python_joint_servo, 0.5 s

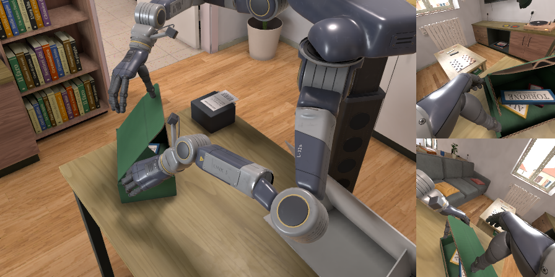R joints 46 82 -85 103 84 -49 18, 487 -38 262, -6 29 -96, 75 65 15, 96, tips 15 -11 123, 21 106 124, 4 106 126, -12 107 122, -27 101 104. L joints 59 58 -107 104 30 -45 78, 485 90 92, 2 -46 -89, -100 -7 1, 94, tips 17 9 124, 22 -100 125, 4 -100 125, -12 -101 122, -27 -99 105. Torso joints 587. Base. Camera 447 888 903, -12 -75 -65, -98 17 -1
right.servo_j([0.808, 1.432, -1.484, 1.793, 1.471, -0.854, 0.323])
right.gripper.move(0.096)
right.move_thumb(0.015, -0.011, 0.123)
right.move_index(0.021, 0.106, 0.124)
right.move_middle(0.004, 0.106, 0.126)
right.move_ring(-0.012, 0.107, 0.122)
right.move_little(-0.027, 0.101, 0.104)
left.servo_j([1.022, 1.010, -1.871, 1.824, 0.521, -0.786, 1.355])
left.gripper.move(0.094)
left.move_thumb(0.017, 0.009, 0.124)
left.move_index(0.022, -0.100, 0.125)
left.move_middle(0.004, -0.100, 0.125)
left.move_ring(-0.012, -0.101, 0.122)
left.move_little(-0.027, -0.099, 0.105)
torso.move(0.587)
base.move(0.000, 0.000, 0.000)

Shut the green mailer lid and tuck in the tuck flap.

right.servo_j([1.003, 1.198, -1.783, 2.044, 0.966, -0.692, 0.505])
right.move_thumb(0.017, -0.014, 0.122)
right.move_index(0.021, 0.106, 0.125)
right.move_little(-0.028, 0.104, 0.102)
left.servo_j([1.019, 0.992, -1.881, 1.813, 0.495, -0.787, 1.360])
left.gripper.move(0.090)
left.move_thumb(0.015, 0.006, 0.125)
left.move_index(0.021, -0.099, 0.125)
left.move_little(-0.028, -0.100, 0.104)
torso.move(0.586)
